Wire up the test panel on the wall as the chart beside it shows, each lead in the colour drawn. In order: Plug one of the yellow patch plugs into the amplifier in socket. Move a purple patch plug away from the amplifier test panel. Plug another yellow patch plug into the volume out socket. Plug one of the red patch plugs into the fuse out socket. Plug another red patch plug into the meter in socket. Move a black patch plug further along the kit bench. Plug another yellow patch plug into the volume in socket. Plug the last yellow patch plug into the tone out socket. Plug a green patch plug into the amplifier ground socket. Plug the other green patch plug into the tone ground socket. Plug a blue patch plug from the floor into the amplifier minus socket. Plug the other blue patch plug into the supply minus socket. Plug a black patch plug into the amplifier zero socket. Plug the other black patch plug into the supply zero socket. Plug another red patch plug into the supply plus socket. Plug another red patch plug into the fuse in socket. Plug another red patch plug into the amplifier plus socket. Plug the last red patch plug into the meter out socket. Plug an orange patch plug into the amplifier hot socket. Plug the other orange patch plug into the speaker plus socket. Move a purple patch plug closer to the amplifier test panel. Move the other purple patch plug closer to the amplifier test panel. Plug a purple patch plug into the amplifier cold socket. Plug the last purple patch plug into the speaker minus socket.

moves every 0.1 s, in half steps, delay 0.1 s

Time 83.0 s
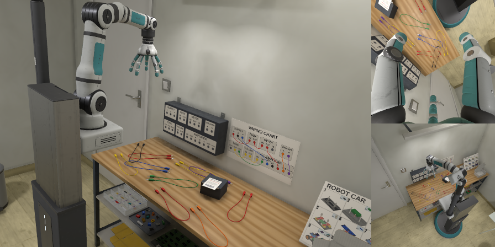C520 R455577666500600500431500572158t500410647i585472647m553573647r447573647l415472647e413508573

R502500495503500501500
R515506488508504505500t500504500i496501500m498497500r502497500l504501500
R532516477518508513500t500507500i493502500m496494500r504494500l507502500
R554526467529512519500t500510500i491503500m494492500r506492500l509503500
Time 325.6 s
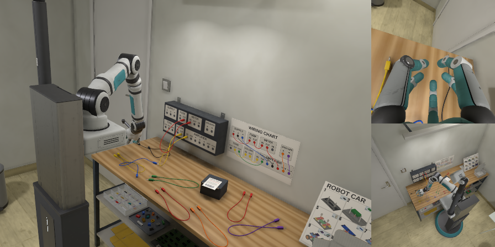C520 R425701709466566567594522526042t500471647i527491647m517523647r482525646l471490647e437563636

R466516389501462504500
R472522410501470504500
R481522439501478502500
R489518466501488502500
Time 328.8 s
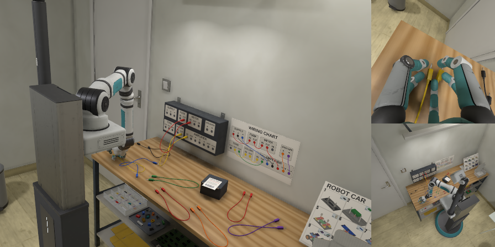C520 R405724701459565564591523535041t500471647i527491647m517523647r486524645l474489646e428583644

Rt500492500i508498500m505507500r504489501l503509502
Rl508510501
R498506501i507498500l508510501
Rr506490500l509509500
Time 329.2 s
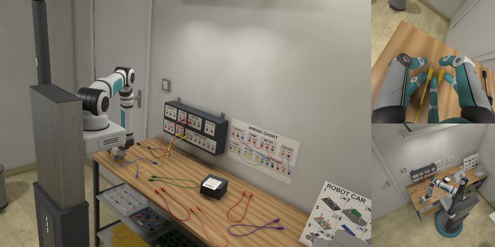C520 R404725702458565563591524535045t500464647i534489647m521529647r490518647l481494647e427584644

Rr504489499l509508499
Rr501487499l509508499
Rr497484498l509508498
Rr494482498l510509498
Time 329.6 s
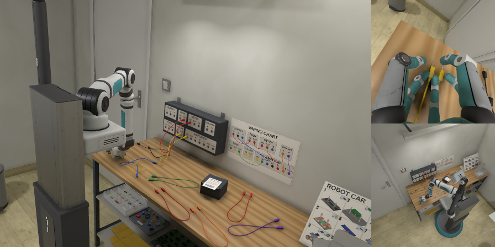C520 R405725702458565564590524536044t500464647i535489647m522530647r493516650l485494651e428584644

Rr494478495l512510495
Rr495480494l511513494
hold
hold
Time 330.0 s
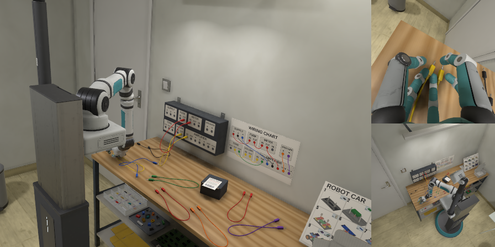C520 R405725702458564564590524536042t500464647i535489647m522530647r492512651l487490652e428584644

Rr505493495l506508495
Rr505492495l507508495
Rr503492495l506508496
Rr499493497l503507497
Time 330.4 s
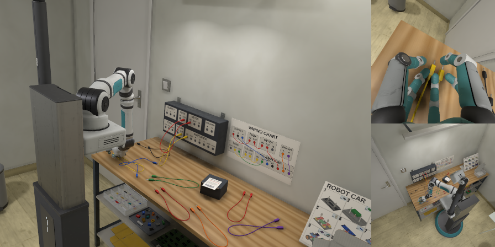C520 R405725702458564564590524536041t500464647i535489647m522530647r497512649l489490650e428584644

Rl503507497
Rl504507497
Rr499494497l505506497
hold
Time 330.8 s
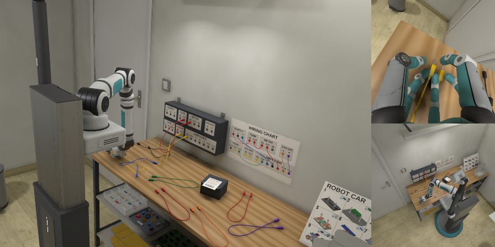C520 R405725702458564564590524536042t500464647i535489647m522530647r497513649l489490649e428584644

hold
R503482497500502500500
R505462496498502501500
R509444495496504501500
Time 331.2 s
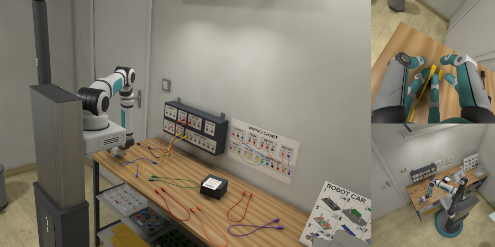C520 R405721702458565564591524535042t500464647i535489647m522530647r497513648l489490649e428580643

R511434494497506503500
R512432491497506503500
R512438487496506501500
R512452487498506501500
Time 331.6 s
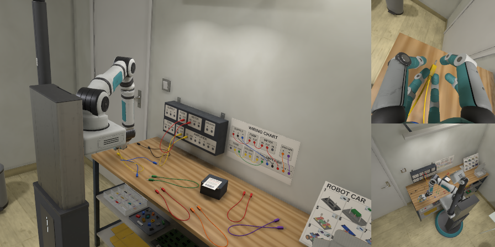C520 R408707700461566564592526530042t500464647i535489647m522530647r497513648l489490649e428566639

R509468490498504501500
R505484496
hold
hold
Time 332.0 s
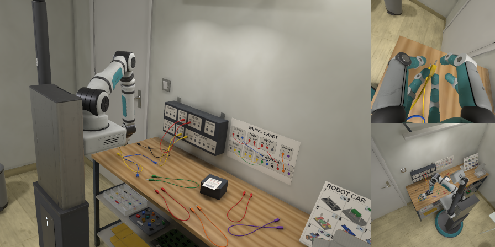C520 R409703699461567564592527528042t500464647i535489647m522530647r497513648l489490649e429562638

hold
hold
hold
Rr502489495l505508496
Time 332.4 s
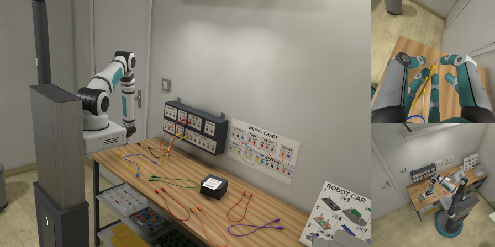C520 R409703699461567564592527528042t500464647i535489647m522530647r497513648l489490649e429562638

Rr505483490l512510492
hold
Rr502486492l509511493
Rr498489495l506512494
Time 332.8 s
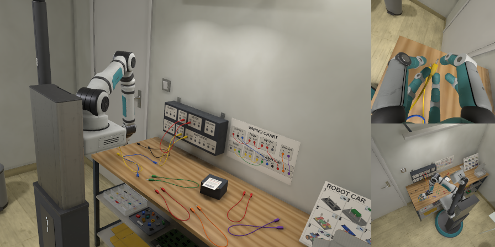C520 R409703699461567564592527528039t500464647i535489647m522530647r502509645l493489647e429562638

Rr496490497
Rr495490497
hold
hold
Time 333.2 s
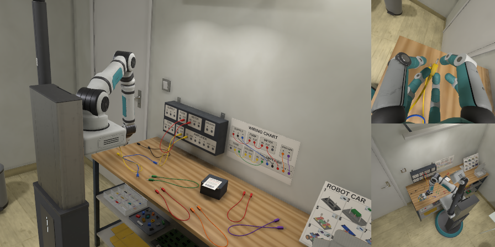C520 R409703699461567564592527528040t500464647i535489647m522530647r501510645l493489647e429562638

R507482491498504501500
R516464485498506501500
R525446480498510501500
R531434473497512503500
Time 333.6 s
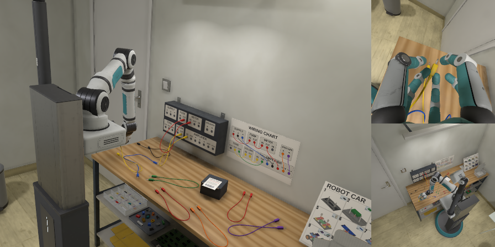C520 R412697697464567565593528523040t500464647i535489647m522530647r501510645l492489647e430555634

R537424467497514503500
R540420464496516501500
R542420463496516501500
R540420464499516503500
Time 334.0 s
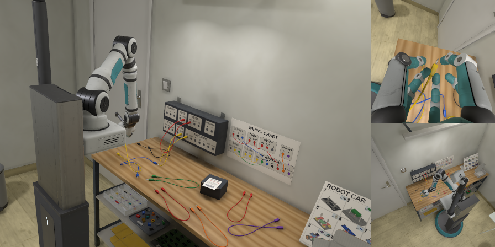C520 R421680689471568567595530511040t500464647i535489647m522530647r501510645l492489647e432538622

R540420465501518502500
R538418471502516499500
R534414477503512497500
R530412482502510493500
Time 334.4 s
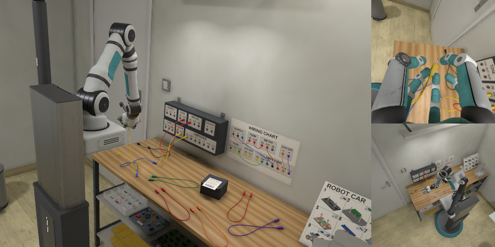C520 R430661683479568571596530500040t500464647i535489647m522530647r501510645l492489647e430523606

R524410491502508489500
R519408499503506484500
R515406507503506484500
R513406512506506487500
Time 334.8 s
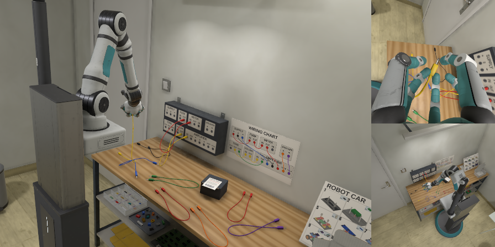C520 R435641683490568573598520495040t500464647i535489647m522530647r501511645l492489647e422512587

R510406515512508491500
R507406519516508498500
R506408521521506505500
R507408523524504508500
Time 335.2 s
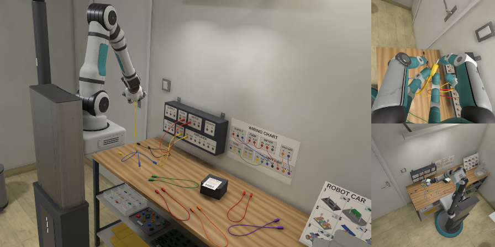C520 R437620688496559581598519492040t500464647i535489647m522530647r501511645l492489647e416508573

R506410521524504508500
R506408521524504508500
R507408523522504507500
R507408523521504505500
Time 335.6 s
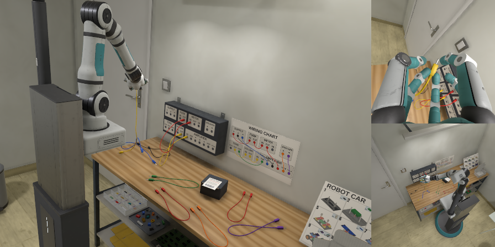C520 R438600694495544590596526493040t500464647i535489647m522530647r501511645l492489647e413507565

R507408523518504502500
R507406523515504501500
R504408522515504501500
R504408522515504501500
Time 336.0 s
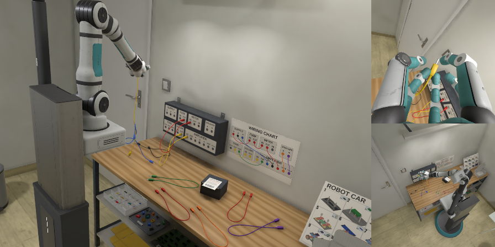C520 R439579700498532595596528493040t500464647i535489647m522530647r501511645l492489647e411506559

R507408523515504501500
R507410523513504501500
R505416519513502501500
R504426516511502502500
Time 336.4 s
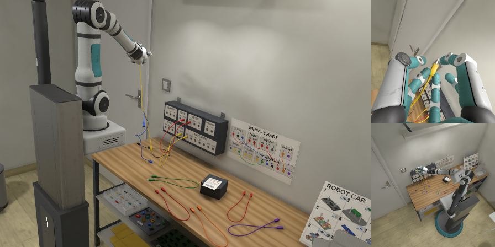C520 R440560706500522598595529494040t500464647i535489647m522530647r501511645l492489647e410506555

R504446511509502501500
R502466506506502500500
R503482501
hold
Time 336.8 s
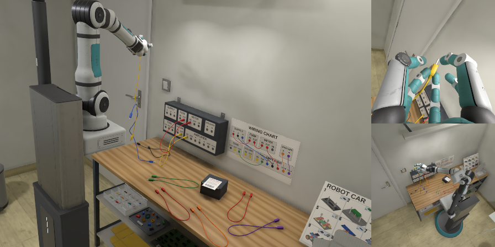C520 R441551708501518598595530494040t500464647i535489647m522530647r501511645l492489647e410507555

hold
hold
hold
hold
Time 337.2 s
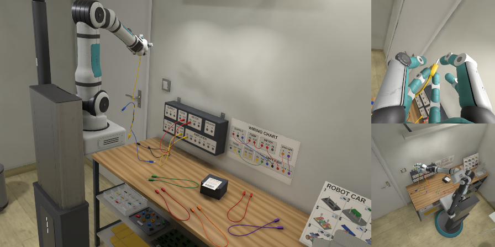C520 R441551708501518598595530494040t500464647i535489647m522530647r501511645l492489647e410507555

R500500496
hold
hold
hold
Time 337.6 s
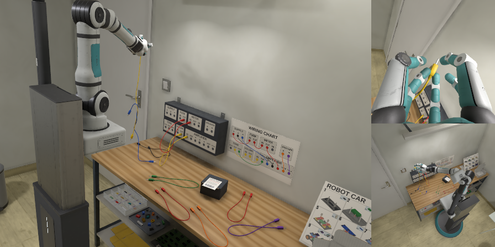C520 R441551708501518598595530494040t500464647i535489647m522530647r501511645l492489647e410507555

hold
hold
hold
hold
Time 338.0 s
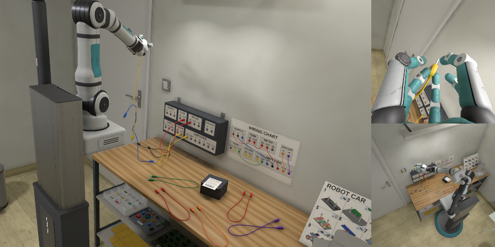C520 R441551708501518598595530494040t500464647i535489647m522530647r501511645l492489647e410507555

hold
hold
hold
hold
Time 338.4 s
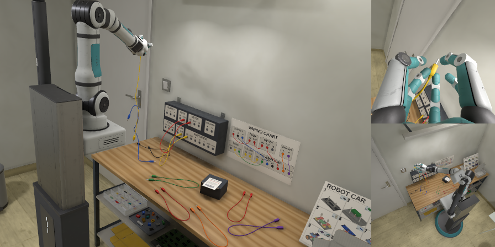C520 R441551708501518598595530494040t500464647i535489647m522530647r501511645l492489647e410507555

hold
hold
hold
hold
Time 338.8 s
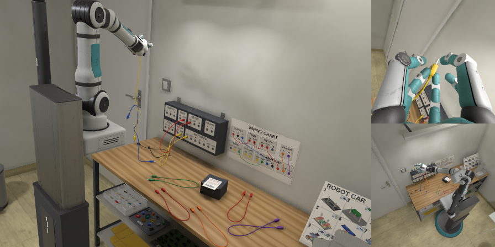C520 R441551708501518598595530494040t500464647i535489647m522530647r501511645l492489647e410507555

hold
hold
hold
R493486503502502499500
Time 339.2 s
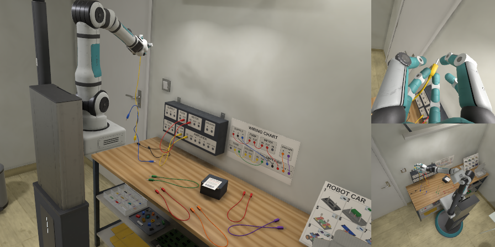C520 R441551708501518598595530494040t500464647i535489647m522530647r501511645l492489647e410507555

R482474509506504498500
R469462514505504496500
R460454519504504494500
R455446521
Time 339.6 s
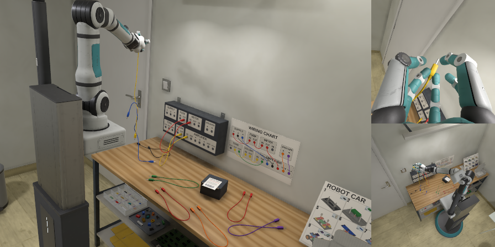C520 R434544712504514599596527492040t500464647i535489647m522530647r501511645l492489647e410507554

R449444524
R447442524
R448442526498498501500
R448442526498496501500
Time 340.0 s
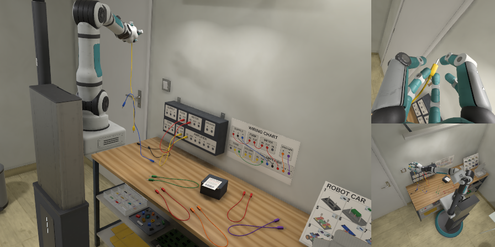C520 R423532718504515599596527492040t500464647i535489647m522530647r501511645l492489647e410506556

R450442525499496503500
R449440524
R451440523499498503500
R455448521499498503500
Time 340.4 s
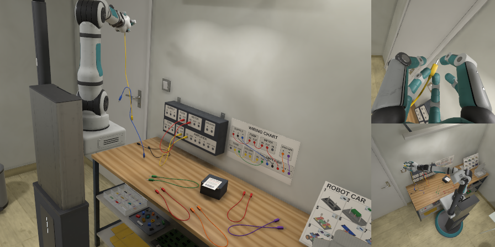C520 R411519724502516599596529493040t500464647i535489647m522530647r501511645l492489647e411506560

R461456517499498503500
R472466511499498503500
R482478504
R492490501
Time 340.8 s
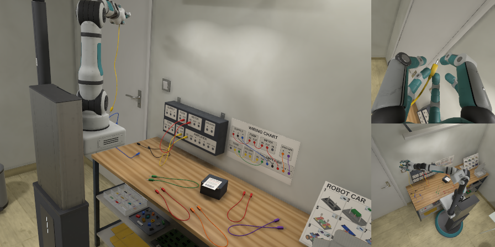C520 R404512727501518598595530494040t500464647i535489647m522530647r501511645l492489647e410507564

R499494498
hold
hold
hold
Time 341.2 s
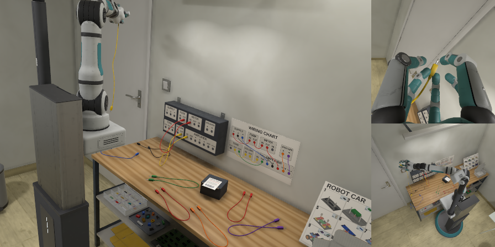C520 R404511728501517598595530494040t500464647i535489647m522530647r501511645l492489647e410507564

hold
hold
R503498497
hold
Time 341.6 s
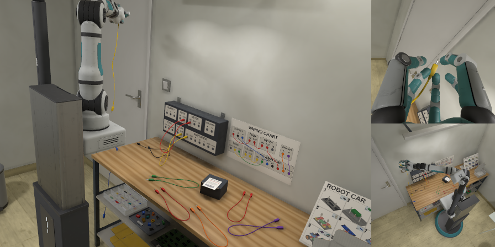C520 R404511728501517598595530494040t500464647i535489647m522530647r501511645l492489647e410507564

hold
hold
R502496495
hold
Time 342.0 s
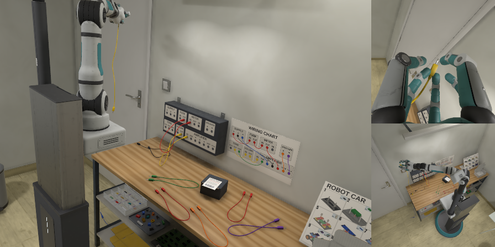C520 R404511728501517598595530494040t500464647i535489647m522530647r501511645l492489647e410507564

hold
R501498497
hold
hold
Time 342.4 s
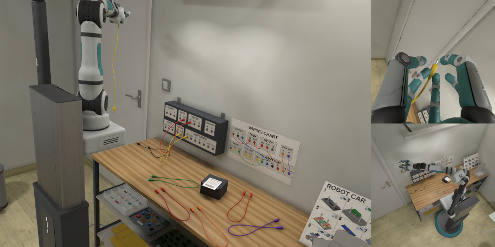C520 R404511728501517598595530494040t500464647i535489647m522530647r501511645l492489647e410507564

hold
hold
hold
hold
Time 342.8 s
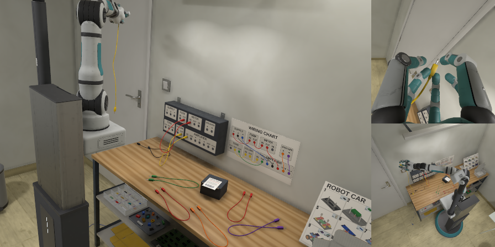C520 R404511728501517598595530494040t500464647i535489647m522530647r501511645l492489647e410507564

hold
hold
hold
hold
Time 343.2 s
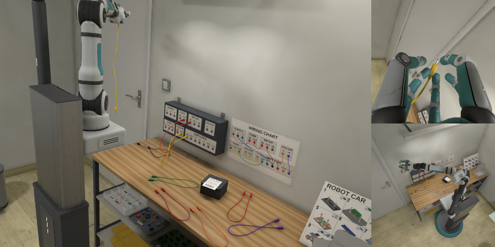C520 R404511728501517598595530494040t500464647i535489647m522530647r501511645l492489647e410507564

hold
hold
hold
hold
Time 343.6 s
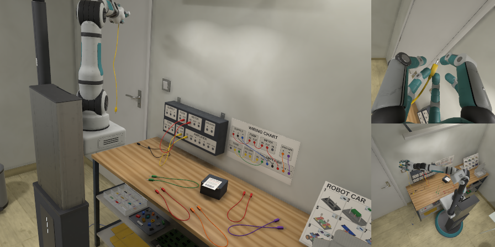C520 R404511728501517598595530494040t500464647i535489647m522530647r501511645l492489647e410507564

hold
hold
hold
hold
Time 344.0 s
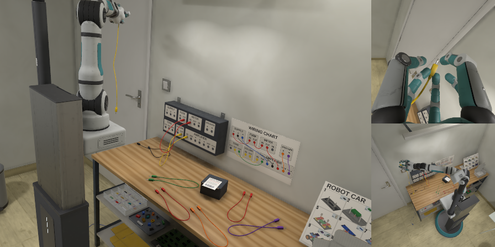C520 R404511728501517598595530494040t500464647i535489647m522530647r501511645l492489647e410507564

hold
hold
hold
hold
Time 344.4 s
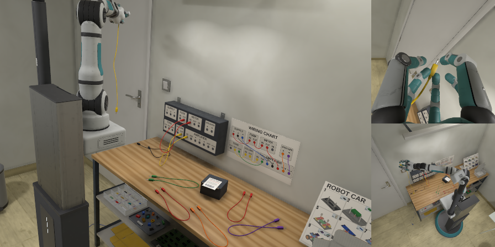C520 R404511728501517598595530494040t500464647i535489647m522530647r501511645l492489647e410507564

hold
hold
hold
hold
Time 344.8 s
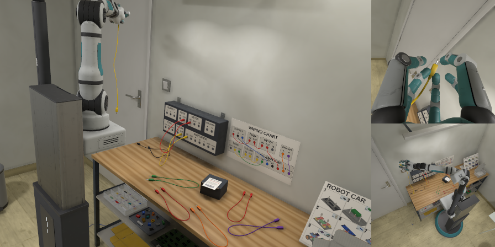C520 R404511728501517598595530494040t500464647i535489647m522530647r501511645l492489647e410507564

hold
hold
hold
R502502495
R508520493497500503500
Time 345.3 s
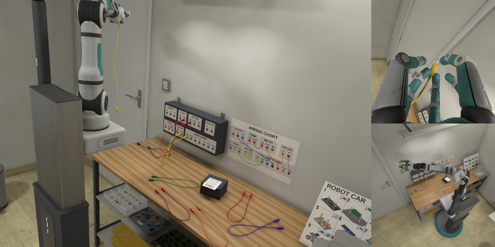C520 R404511728501517598595530494040t500464647i535489647m522530647r501511645l492489647e410507564

R515542488493502505500
R521566483491504505500
R526588479489504506500
R532604477486504509500
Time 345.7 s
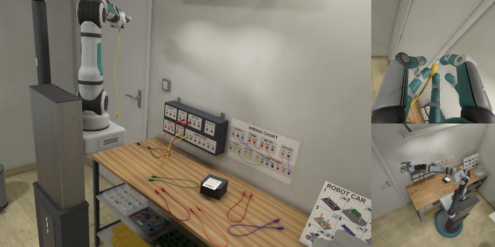C520 R407524725502523597594533491040t500464647i535489647m522530647r501511645l492489647e410507562

R535610474485506510500
R534612472485506510500
R535612474485506512500
R533614475485506512500
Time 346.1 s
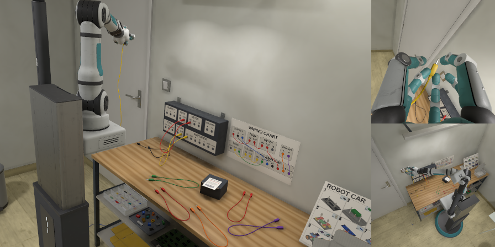C520 R415549720504533594591539483040t500464647i535489647m522530647r501511645l492489647e411507561

R535614474485508512500
R538612475485508512500
R540612476485510512500
R541610478485510512500
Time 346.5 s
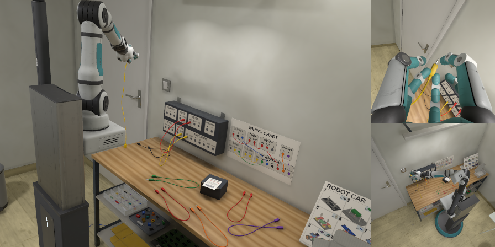C520 R423575715506544590585544473040t500464647i535489647m522530647r501511645l492489647e411507567

R543610479485512512500
R546608480485512512500
R551606481485514512500
R553606482487514511500
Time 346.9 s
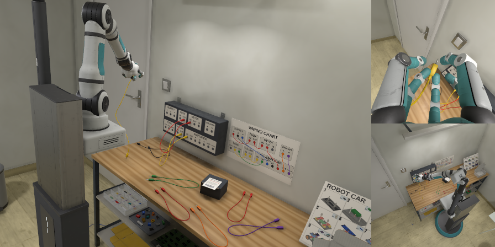C520 R432601711509554583578548460040t500464647i535489647m522530647r501511645l492489647e414509577

R554606484489516511500
R555604488490518508500
R557602491489518504500
R556600496490520502500
